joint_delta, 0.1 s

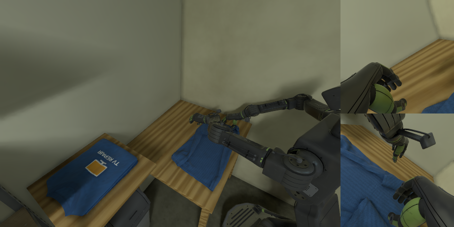R joints 74 41 -94 99 46 -37 51, 544 -78 916, 8 18 -98, 87 47 16, 29, tips 15 25 124, 21 69 125, 4 68 125, -13 69 121, -28 70 109. L joints 83 10 -115 59 28 -51 111, 718 78 916, 39 -5 -92, -88 -32 -36, 28, tips 15 -25 124, 21 -68 125, 4 -68 126, -13 -68 122, -27 -71 109. Torso joints 471. Base. Camera -13 750 1745, 68 -41 -60, -53 -85 -2

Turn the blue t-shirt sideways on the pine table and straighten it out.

R500501499499501501499499t500500500i500500500m500501501r500499500l500500500 L499498500497501501499500t500500500i500499500m500499500r500500500l500500500 B482489567
